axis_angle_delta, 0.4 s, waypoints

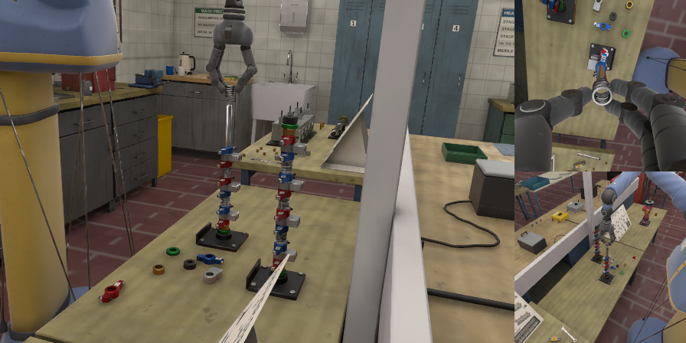R 591 -304 473, 0 0 -100, -98 18 0, 18, tips 0 -21 176, 15 22 178, -15 17 177. Base. Camera 650 -1614 602, 2 96 -28, 100 -1 6

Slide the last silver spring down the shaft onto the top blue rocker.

position: 0.0 -0.2 -8.8; rotation: 0.99 0.14 0.00 12.1; gripper: 0.4; thumb: 0.0 0.5 -0.2; index: 0.0 -0.7 -0.2; middle: 0.0 0.0 0.0
base: 0.0 0.0 0.0
